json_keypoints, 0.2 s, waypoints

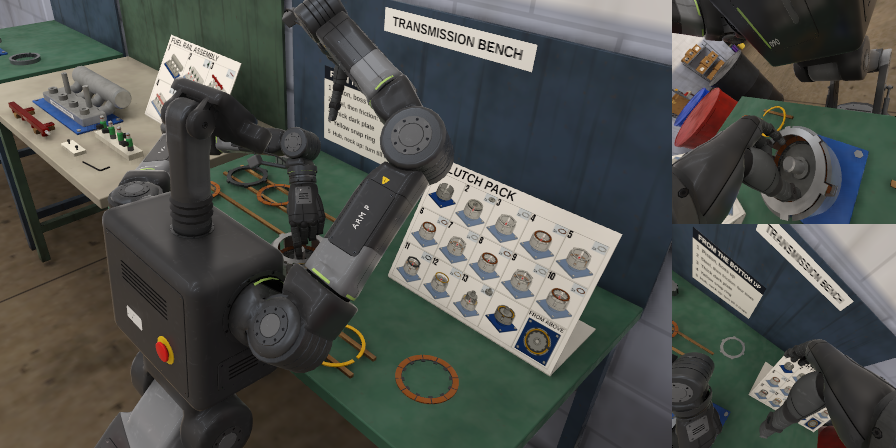R 435 49 1272, -1 0 -100, 100 0 -1, 96, tips 15 -12 123, 21 106 124, 4 106 125, -13 107 122, -28 104 102. L 327 100 961, -1 -1 -100, 60 80 -1, 45, tips 9 -2 126, 15 -84 127, 6 -40 63, -10 -38 59, -21 -38 54. Base. Camera -355 -711 1713, 59 60 -55, 72 -69 2
{"right": {"points": [435.3, 49.1, 1391.6, 376.7, 48.8, 1271.9, 492.7, 48.8, 1271.3], "thumb": [14.9, -12.0, 123.1], "index": [21.1, 105.7, 124.2], "middle": [3.9, 106.3, 125.3], "ring": [-12.6, 106.7, 121.6], "little": [-28.2, 104.4, 102.2]}, "left": {"points": [328.3, 101.0, 1081.2, 346.1, 126.3, 960.7, 307.2, 73.9, 961.7], "thumb": [9.1, -1.8, 125.7], "index": [15.2, -83.9, 126.6], "middle": [5.9, -40.1, 63.5], "ring": [-9.8, -37.7, 59.1], "little": [-21.3, -38.0, 54.1]}, "base": [0.0, 0.0, 0.000]}

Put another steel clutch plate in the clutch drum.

{"right": {"points": [435.4, 49.1, 1391.6, 376.6, 48.8, 1271.9, 492.6, 48.8, 1271.2]}, "left": {"points": [328.6, 101.0, 1073.1, 358.1, 142.4, 952.3, 295.6, 57.4, 954.0], "thumb": [7.6, 27.1, 115.8], "index": [14.6, -109.8, 120.9], "middle": [5.9, -40.2, 63.4], "ring": [-10.1, -38.1, 58.9], "little": [-20.8, -38.0, 54.2]}}
